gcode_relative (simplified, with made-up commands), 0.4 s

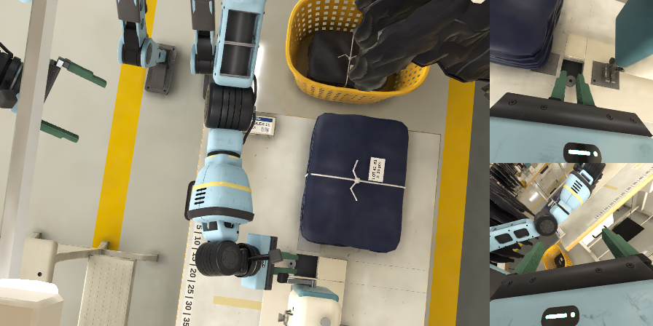R 397 -25 250, 23 86 -45, 87 -39 -30, 110. L 643 412 34, -1 74 -68, 100 0 -1, 19. Camera 586 312 1286, -12 -2 -99, -13 99 -1

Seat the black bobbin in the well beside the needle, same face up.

T1 G91 G1 X0.0 Y0.1 Z0.0
T2 G91 G1 X0.8 Y8.7 Z-2.0 A0.0 B0.0 C0.0 S9.5
